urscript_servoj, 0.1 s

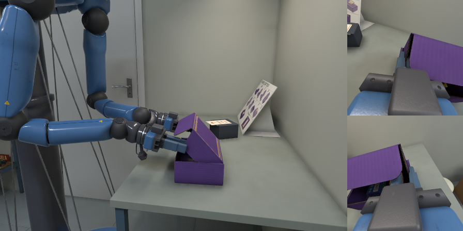R joints -23 -22 111 -64 -29 71, 494 -150 127, 97 -8 -23, -9 -99 -5, 24. L joints -35 -12 102 -68 -37 75, 528 58 124, 98 0 -22, 1 -100 5, 7. Torso joints 726. Base. Camera 528 -884 412, -9 97 -24, 100 9 0
servoj([-0.3934, -0.3889, 1.9420, -1.1233, -0.5129, 1.2310]) # right
rq_move(191) # right
servoj([-0.6027, -0.2075, 1.7873, -1.1821, -0.6429, 1.3015]) # left
rq_move(237) # left
set_torso([0.726])
set_base([0.000, 0.000, 0.0000])

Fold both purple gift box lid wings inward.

servoj([-0.3314, -0.4497, 2.0263, -0.9013, -0.4915, 0.9895]) # right
rq_move(175) # right
servoj([-0.5984, -0.2029, 1.7832, -1.1654, -0.6454, 1.2851]) # left
rq_move(240) # left
set_base([0.000, 0.000, -0.0001])
